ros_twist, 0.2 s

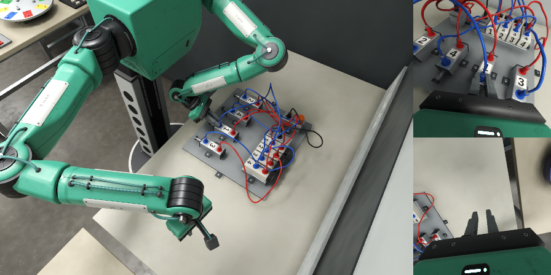R 566 -440 214, 1 1 -100, -12 -99 -1, 20. L 344 -6 58, 75 22 -62, 28 -96 0, 12. Base. Camera 731 -589 956, -35 45 -82, 80 60 -1

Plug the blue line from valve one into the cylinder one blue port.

right_twist: {linear: {x: 0.000, y: 0.000, z: 0.000}, angular: {x: 0.00, y: 0.00, z: 0.00}}
right_gripper: {position: 0.020}
left_twist: {linear: {x: 0.002, y: 0.001, z: 0.001}, angular: {x: 0.00, y: 0.01, z: -0.01}}
left_gripper: {position: 0.000}
cmd_vel: {linear: {x: 0.000, y: 0.000}, angular: {z: 0.00}}
